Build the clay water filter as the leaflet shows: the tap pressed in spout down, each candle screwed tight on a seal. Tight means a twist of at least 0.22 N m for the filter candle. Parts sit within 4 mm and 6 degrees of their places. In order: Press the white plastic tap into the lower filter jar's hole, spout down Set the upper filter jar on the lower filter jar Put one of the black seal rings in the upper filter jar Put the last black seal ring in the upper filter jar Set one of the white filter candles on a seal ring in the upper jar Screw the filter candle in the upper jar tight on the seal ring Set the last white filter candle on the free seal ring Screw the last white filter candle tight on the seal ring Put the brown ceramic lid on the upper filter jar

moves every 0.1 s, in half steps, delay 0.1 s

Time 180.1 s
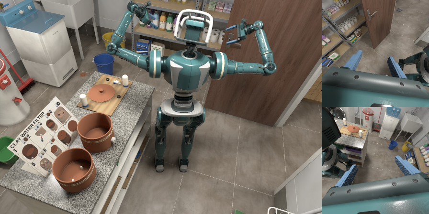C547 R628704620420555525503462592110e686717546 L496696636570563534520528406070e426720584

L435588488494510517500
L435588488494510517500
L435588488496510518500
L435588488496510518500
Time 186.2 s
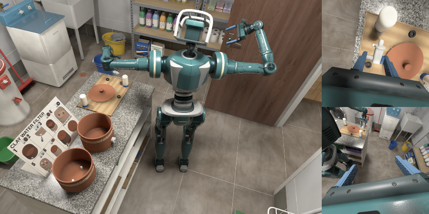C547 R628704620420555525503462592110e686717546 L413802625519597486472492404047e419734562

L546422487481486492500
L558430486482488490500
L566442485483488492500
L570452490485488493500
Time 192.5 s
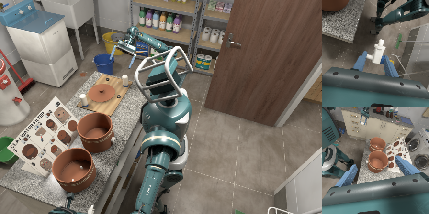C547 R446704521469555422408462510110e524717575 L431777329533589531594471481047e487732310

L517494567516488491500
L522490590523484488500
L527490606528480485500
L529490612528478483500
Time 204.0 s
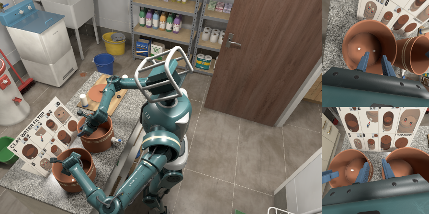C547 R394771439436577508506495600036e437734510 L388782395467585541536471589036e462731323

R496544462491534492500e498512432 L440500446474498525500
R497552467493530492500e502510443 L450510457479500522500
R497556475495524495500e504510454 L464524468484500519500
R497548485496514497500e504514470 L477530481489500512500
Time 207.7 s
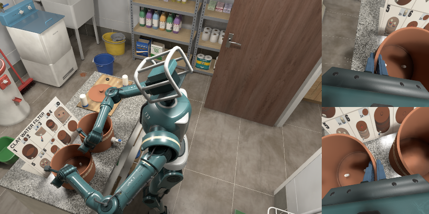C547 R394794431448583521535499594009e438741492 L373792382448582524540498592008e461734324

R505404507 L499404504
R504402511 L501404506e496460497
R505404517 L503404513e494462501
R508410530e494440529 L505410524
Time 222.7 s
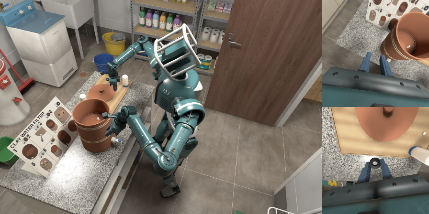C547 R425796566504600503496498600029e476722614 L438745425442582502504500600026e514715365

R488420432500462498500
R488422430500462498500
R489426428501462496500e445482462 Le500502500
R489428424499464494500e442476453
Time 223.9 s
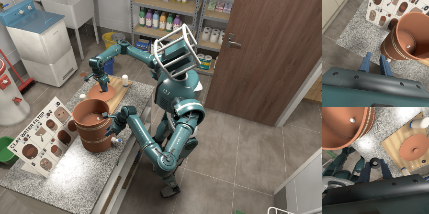C547 R418753514512599504424506564029e442712580 L438745425442582502504500600026e513716365

R475488405498464508500e475462415
R472506410498466510500e480480420
R472526419498470512500e483502427
R478550438498478510500e487518446
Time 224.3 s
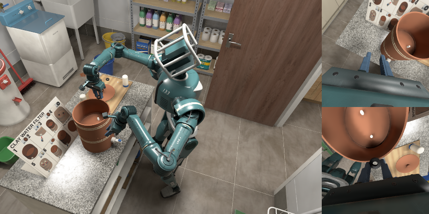C547 R414751493506600505409504542029e436706561 L438745425442582502504500600026e513715365

R486568458499484506500
R492578480499492504500
R495578493500496502500
R498562500
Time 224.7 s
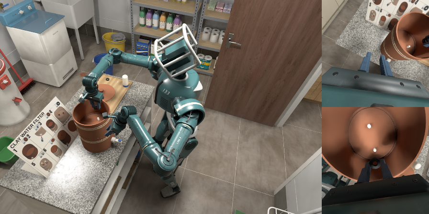C547 R410764483501600505405499530029e434712552 L438745425442582502504500600026e514715365

R500542502
R500520502
hold
hold
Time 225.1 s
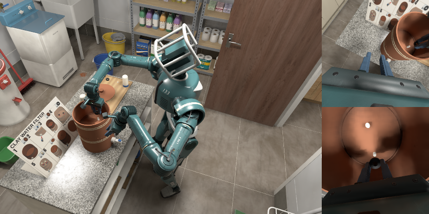C547 R410773483501600505404499529029e433716552 L438745425442582502504500600026e514715365

R500510500
R500522498
R500536498
R500542498
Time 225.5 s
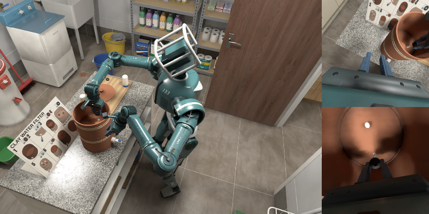C547 R410776483501600505404499529029e433718552 L438745425442582502504500600026e514716365

R500540498
R500534498498500500500
R498526498
R498520500
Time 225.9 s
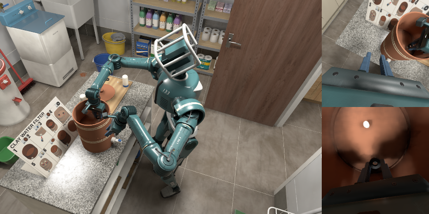C547 R410785483501600504404500529029e433722552 L438745425442582502504500600026e514715365

R500518500
R500518500
R500516500
R500512500
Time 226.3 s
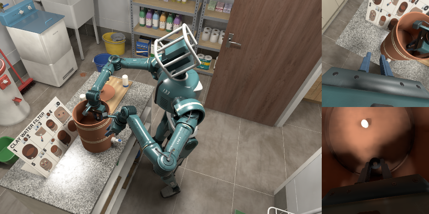C547 R410789483501600504404500529029e433724551 L438745425442582502504500600026e514715365

hold
hold
R500500500500500500515
R500500500500500500509
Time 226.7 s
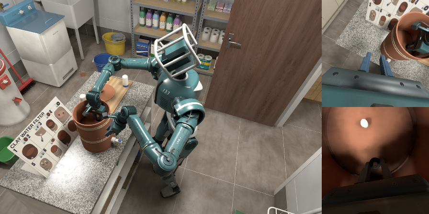C547 R410790483501600504404500529029e433724551 L438745425442582502504500600026e514715365

hold
hold
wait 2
R499488496
R498470489
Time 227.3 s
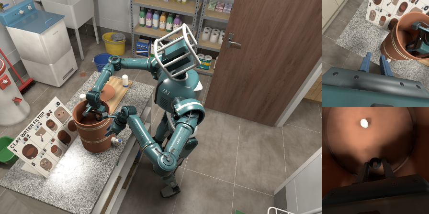C547 R410789483501600504404500529038e433724551 L438745425442582502504500600026e514715365

R494444480
R493424476
R491412474
R492408472
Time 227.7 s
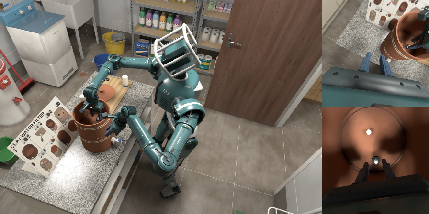C547 R409776479501600504404500529038e433720548 L438745425442582502504500600026e514715365

R490408478502502502500
R488410489501504504507
R487420516499510506500
R486436546498516508500
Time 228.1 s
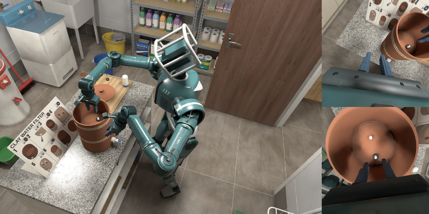C547 R406757475499600504405498531043e433710543 L438745425442582502504500600026e514715365

R486460577498520510500
R486480595498522512500e514484591
R486494603498522512500
R488500608499524512500
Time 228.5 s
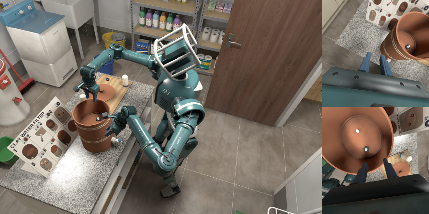C547 R403749492492600503411491545045e435705557 L438745425442582502504500600026e514716365

R486504607499524512500
R486506607498524512500
R488510606498526512500
R488516606497526514500
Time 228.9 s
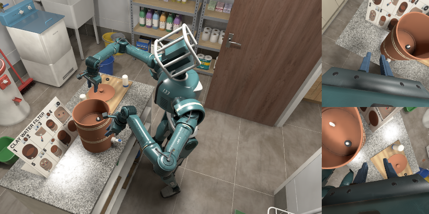C547 R400750515483598504422484561045e441707577 L438745425442582502504500600026e514716365

R486524603497526514500
R487532601497528514500
R488540598495530515500
R486548595495530515500
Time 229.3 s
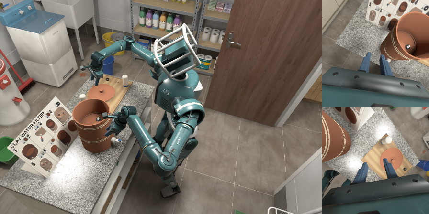C547 R397756537474596506438479576045e452712594 L438745425442582502504500600026e514716365

R487558589495530515500
R489564583493530515500
R491566582493530515500
R495568583493530515500
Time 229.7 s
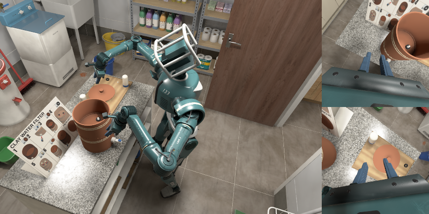C547 R394769556464593508460477589045e464718606 L438745425442582502504500600026e514716365

R497566583493528515500
R498564585493528513500
R502560588491528512500
R503556593491528512500
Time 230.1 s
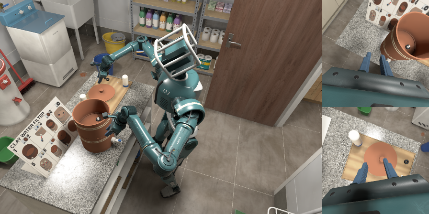C547 R394783575457590512482479596045e475721613 L438745425442582502504500600026e514716365

R505554593491528512500
R507552593491528512500
R508550596489528512500
R510546596489526512500
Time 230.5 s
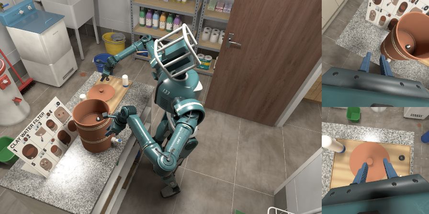C547 R395794595452586515504485599045e484721617 L438745425442582502504500600026e514716365

R512546597490526510500
R510546596492526511500
R509550594492526511500
R506552587492524511500
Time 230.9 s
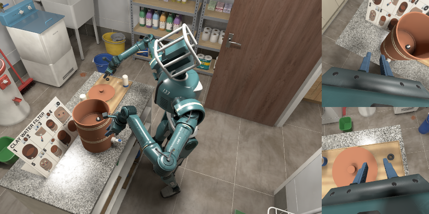C547 R397804616448583519525493597045e489720619 L438745425442582502504500600026e514716365

R501556572492520507500
R496556556495514505500
R493548533
R495534515500504502500
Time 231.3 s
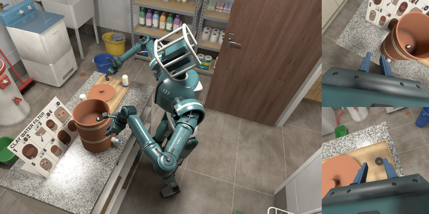C547 R397816630447582521537500593045e485722617 L438745425442582502504500600026e514716365

R495516503500502500500
hold
hold
R500506502
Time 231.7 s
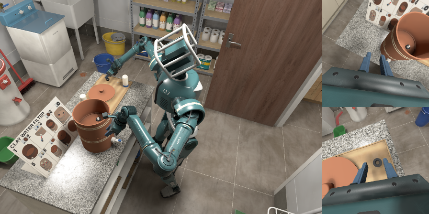C547 R396819631447582522538500593045e481724616 L438745425442582502504500600026e514716365

R497514505
R492524507
R490530508
R491530506
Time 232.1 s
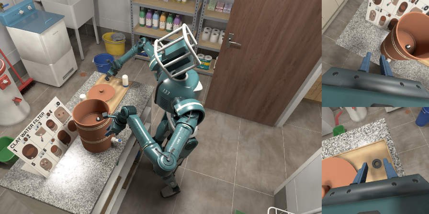C547 R395823632447582522538500593045e479726615 L438745425442582502504500600026e514716365

R491526504
R493520503
R497512504
R500506502
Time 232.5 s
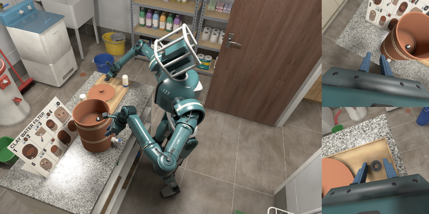C547 R393828633447582522538500593045e475729612 L438745425442582502504500600026e514716365

R500502500
hold
R500502500500498500475
hold
